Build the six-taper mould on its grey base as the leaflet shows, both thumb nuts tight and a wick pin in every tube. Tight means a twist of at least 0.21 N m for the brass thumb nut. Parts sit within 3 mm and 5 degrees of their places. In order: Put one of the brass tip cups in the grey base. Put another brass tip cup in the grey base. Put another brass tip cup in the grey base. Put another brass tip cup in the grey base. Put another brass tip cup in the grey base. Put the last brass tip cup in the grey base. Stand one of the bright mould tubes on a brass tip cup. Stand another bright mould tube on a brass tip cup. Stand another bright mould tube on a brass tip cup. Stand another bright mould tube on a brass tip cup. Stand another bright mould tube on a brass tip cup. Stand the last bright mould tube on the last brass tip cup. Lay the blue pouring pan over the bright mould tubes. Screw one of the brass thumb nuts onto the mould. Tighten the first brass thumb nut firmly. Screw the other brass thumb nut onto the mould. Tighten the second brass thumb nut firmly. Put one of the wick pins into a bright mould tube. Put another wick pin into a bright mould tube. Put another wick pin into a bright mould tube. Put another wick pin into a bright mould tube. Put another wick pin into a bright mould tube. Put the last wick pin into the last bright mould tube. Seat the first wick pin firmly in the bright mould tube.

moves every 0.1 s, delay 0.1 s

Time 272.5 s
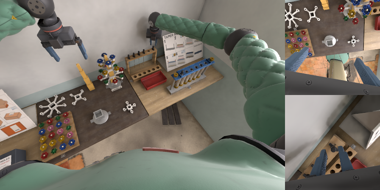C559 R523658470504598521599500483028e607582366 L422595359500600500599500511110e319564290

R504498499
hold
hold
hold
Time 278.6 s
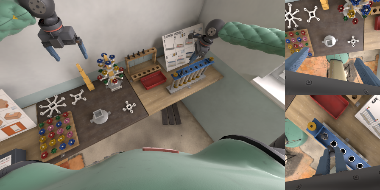C559 R578646403479598503516500599012e676565311 L422595360500600500599500511110e318564292

R499531498
R499522498
R499515498
R499512499
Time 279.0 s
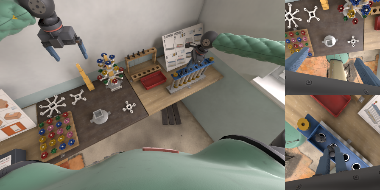C559 R578655402479598503516500599012e675569312 L422594359500600500599500511110e318564291

R499509499
R499507499
R499503499
hold
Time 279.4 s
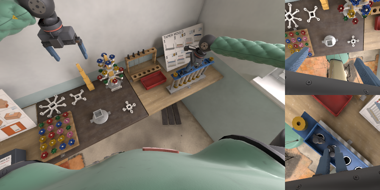C559 R578659403479598503516500599012e674571312 L422594360500600500599500511110e318564292

R500499499
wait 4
R499499499500500500516
hold
hold
hold
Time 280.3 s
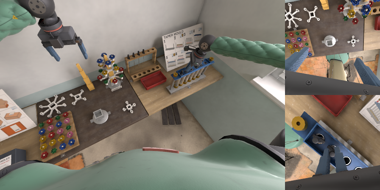C559 R578659403479598503516500599025e674571312 L422595360500600500599500511110e318564292

R500497499
R500490499
R499482499501501500500
R495473502500506500500
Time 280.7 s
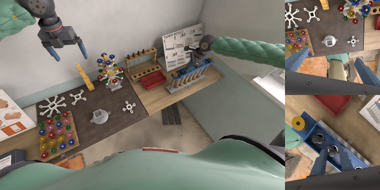C559 R578657403479598503516500599028e675570311 L422595359500600500599500511110e318564291

R489468507500511499500e492494514
R476470517500517499500e484498526
R466478527500521500500e475504536
R459488533500524500500
